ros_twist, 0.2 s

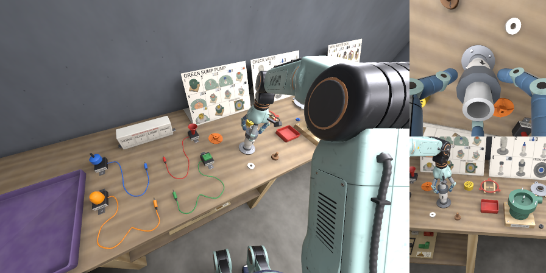R 523 -66 118, 0 0 -100, -10 99 0, 64, tips 0 -40 147, 34 20 146, -34 20 146. Camera 57 202 618, 68 -7 -73, -10 -100 0

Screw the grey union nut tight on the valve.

twist: {linear: {x: 0.000, y: 0.000, z: 0.000}, angular: {x: 0.00, y: 0.00, z: -0.03}}
gripper: {position: 0.055}
thumb: {thumb_x: 0.000, thumb_y: 0.024, thumb_z: 0.000}
index: {index_x: -0.021, index_y: -0.011, index_z: 0.000}
middle: {middle_x: 0.017, middle_y: -0.008, middle_z: 0.000}
